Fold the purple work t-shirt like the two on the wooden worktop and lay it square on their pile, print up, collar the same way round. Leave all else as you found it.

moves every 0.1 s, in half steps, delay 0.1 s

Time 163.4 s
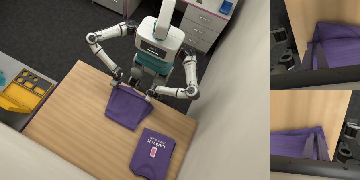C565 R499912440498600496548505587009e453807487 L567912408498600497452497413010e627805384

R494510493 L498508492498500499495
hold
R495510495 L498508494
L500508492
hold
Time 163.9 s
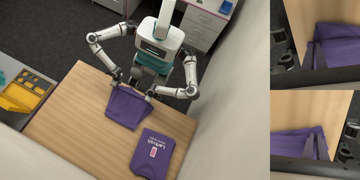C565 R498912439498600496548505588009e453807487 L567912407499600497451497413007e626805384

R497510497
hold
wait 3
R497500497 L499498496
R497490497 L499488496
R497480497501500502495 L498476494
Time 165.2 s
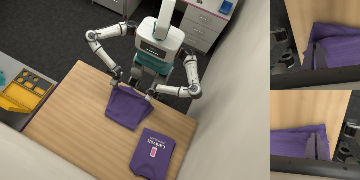C565 R498902437497600496548505588003e452802488 L566901404499600496452496413007e629799385

R489460482e499476504 L489458480e505470505
R490462478498500501500e502476501 L485458475498500501500
R489466474e505480497 L485464473
R486470473 L484468471499500502500
R486472473 L484470469
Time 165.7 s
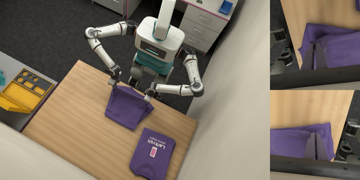C565 R494891431497600495548506588003e453796489 L562889397498600496452495413007e631792386

R487476474498500501500 L484474471496500501500
R489482480 L488482476
R492486484 L489486482498500501500
R495492489 L493492489
hold
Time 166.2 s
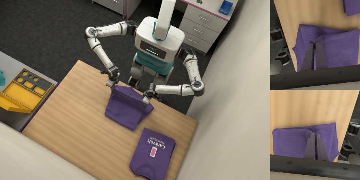C565 R492886426497600494548506587003e454794488 L559885392497600494452493413007e630790386

hold
L500500500
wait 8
B501500500
B509500500
B523500500
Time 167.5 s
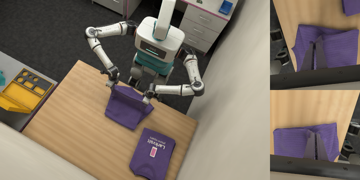C565 R491886425497600494548507587003e454794488 L558884391497600494452493413007e630790386

B538500500
B550500500
B555500500
B552500500
B544500500
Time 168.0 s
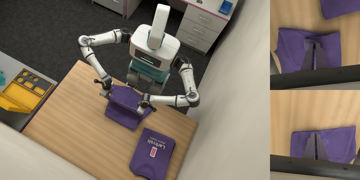C565 R480886404497600494548506587003e443794469 L547885370497600494452493413007e620790368

B532500500
B517500500
hold
hold
hold
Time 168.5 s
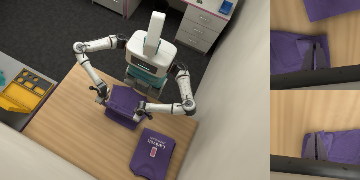C565 R474886394497600495548506587003e436794456 L541884360497600494452494413007e613790354

hold
hold
hold
hold
hold
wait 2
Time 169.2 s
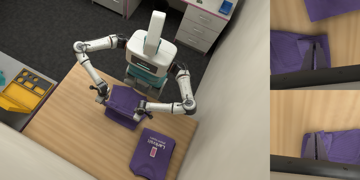C565 R474886394497600494548506587003e436794457 L541884360497600494452493413007e613790355

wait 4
R495496491498500501500 L495496491499500502500
R491492482495500503500 L489492480497500503500
R487490474495500503500 L485490473495500503500
R484490471495500503500 L484490469495500503500
R484490469493500504500 L481488466493500504500
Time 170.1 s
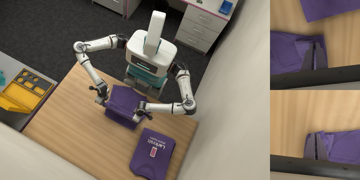C565 R472885390495600492548510587003e437794456 L539883356496600492452491413007e613790355

R483490465493500504500 L478490462493500504500
R480490462491500505500 L477490459493500504500
R477492459491500505500 L476492455491500505500
R476494457491500505500 L473492451491500506500
R476494455491500505500 L472494449491500506500
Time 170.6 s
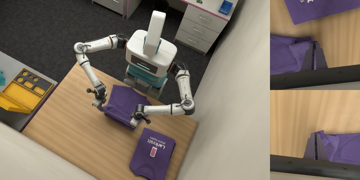C565 R467882381492598485547517586003e438794454 L533880345492599485452483414007e610790355

R475496451489500507500 L472498448489500505500
R476498448487500507500e510498483 L471500446489500505500e480500501
R474504449487500506500 L469502444487500507500
R472508448487500506500 L468504442487500507500
R472514448487500507500 L468514442487500507500
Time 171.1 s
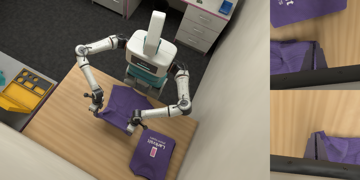C565 R459882366486596475546529584003e440796448 L524880329486596475454472416007e604792355

R471518446487500507500 L468520440487500507500
R473526445487500507500 L468526440487500507500
R473528445487500507500 L468528440487500507500
R474530449487500506500 L469530444487500507500
R475530451487500506500 L471532446487500507500
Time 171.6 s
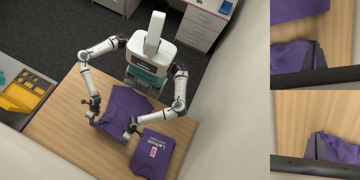C565 R452887352481592465544540580003e443801443 L516886314481592466456461419006e598799354

R475530453489500507500 L472532448487500506500
R477528454489500507500 L473532451487500506500
R477530459489500505500 L476532455489500507500
R480530462491500505500 L477532459491500506500
R483530465491500505500 L477532461491500505500
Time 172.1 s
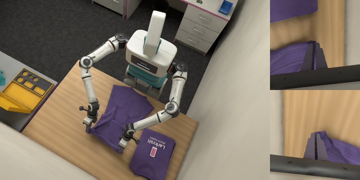C565 R446896339476587457542549576003e448809437 L509895301476587457458451424006e590808356

R483528467491500505500 L480532464491500505500
R484530469493500504500 L483530467493500504500
R486528473495500503500 L484530469493500504500
R488526476495500503500 L485528473493500504500
R488522478495500503500 L488526476495500503500
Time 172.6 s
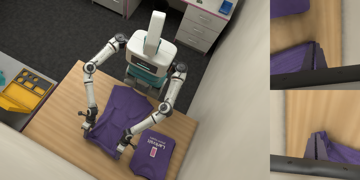C565 R441904331473583451540555573003e453817432 L504904291473583451460445427006e581819359

R491520482495500503500 L488522478495500503500
R494518485 L489518482
R496512493 L493510489
R497504497498500501500 L499506496498500501500
hold
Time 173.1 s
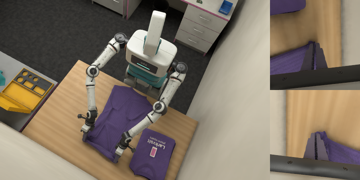C565 R439909326472581449539559571003e457822429 L501909286472581449461442429006e575827364

hold
R501504502
hold
hold
hold
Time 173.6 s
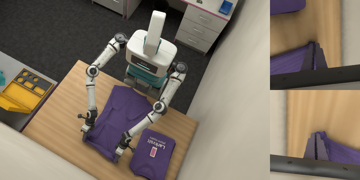C565 R439909326472580448539559570003e457822429 L501909286471581448461441429006e575827364

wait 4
L500502500
R501504504 L501502502 B501500500
R504504507 L502502506 B503500500
R505504509 L505502509 B505500500
R505504511e494486502 L505502511 B507500500
R506504515e491486505 L507502513 B508500500
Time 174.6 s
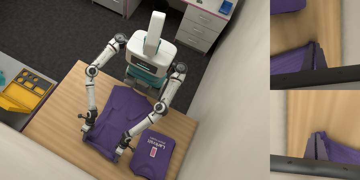C565 R439909326471580448539560570003e455822429 L501909286471581448461441429006e576825361

R508504516 L508502514 B509500500
R509504518 L508502516 B509500500
R509504518 L508502516 B510500500
R509504518 L510502516e510482491 B510500500
R509504518 L508502516 B510500500
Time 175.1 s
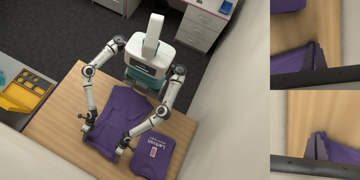C565 R439909326471580448539560570003e449818426 L501909286471581448461441429006e579820353

R508504516 L508502514 B509500500
R506504515 L507502513 B507500500
R506502513 L505502511 B506500500
R505502511 L504502507 B505500500
R502504506 L503502503 B504500500
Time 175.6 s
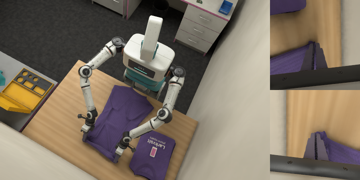C565 R439909326472580448539559570003e445817425 L501909286471581448461441429006e580818348

hold
hold
R500500500 L500500500
hold
hold
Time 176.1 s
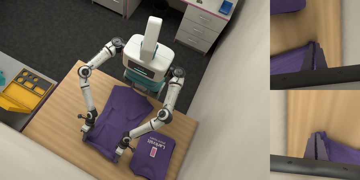C565 R439909326472581448539559571003e444817424 L501909286471581448461441429006e580817347

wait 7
R500500500
hold
hold
hold
hold
hold
hold
R497496497504500499500 L499494496502500499500
R495488491509500495500 L496484493505500497500
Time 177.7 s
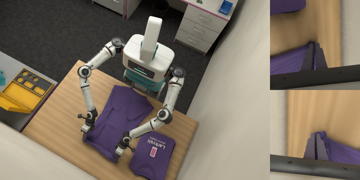C565 R439908326472581449539559571003e444816424 L501909286472581449461441429006e580817347

R494478487513500493500 L495476489509498494500
R494472487514500492500 L493472489511500493500
R493472487516500492500 L493470487511500495500
R492472486516500492500 L494472487511500495500
R493478489513500493500 L495478489509500495500
